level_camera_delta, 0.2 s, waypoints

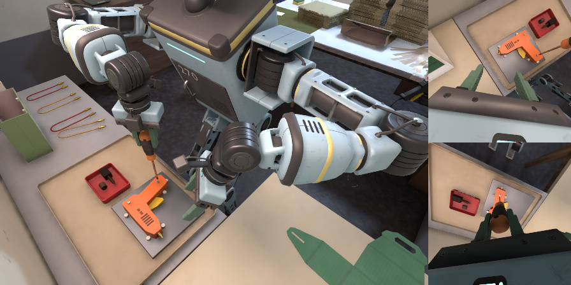R -177 477 469, 1 100 0, 99 -1 -15, 32. L -52 506 304, -50 87 -2, -2 1 100, 68. Base. Camera 712, 1 71 70, 100 -1 0

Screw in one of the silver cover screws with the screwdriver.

R499500500499441500469 L500500500 B500500500
